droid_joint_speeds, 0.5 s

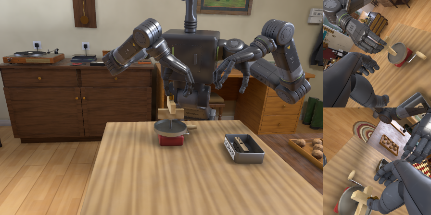R joints 90 6 -56 69 98 -94 -49, 502 67 939, -1 0 -100, -38 92 0, 44, tips 14 16 125, 21 75 126, 4 75 126, -13 76 121, -27 77 109. L joints 61 51 -16 111 92 -91 -35, 486 241 973, 29 -6 -95, -25 96 -14, 63, tips 15 -8 124, 21 -85 126, 4 -85 125, -13 -86 122, -27 -87 110. Torso joints 180. Base. Camera 1227 259 1153, -89 -30 -34, -33 94 3

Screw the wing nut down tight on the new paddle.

[0.05, -0.12, -0.07, -0.10, 0.01, 0.07, 0.02, 0.59, 0.001, 0.007, -0.001, 0.000, 0.000, 0.000, 0.000, 0.000, 0.000, 0.000, 0.000, 0.000, 0.001, 0.002, -0.001, 0.00, 0.00, 0.00, 0.00, 0.00, 0.00, 0.00, 0.35, 0.000, 0.000, 0.000, 0.000, 0.000, 0.000, 0.000, 0.000, 0.000, 0.000, 0.000, 0.000, 0.000, 0.000, 0.000, -0.001, 0.000, 0.000, 0.000]
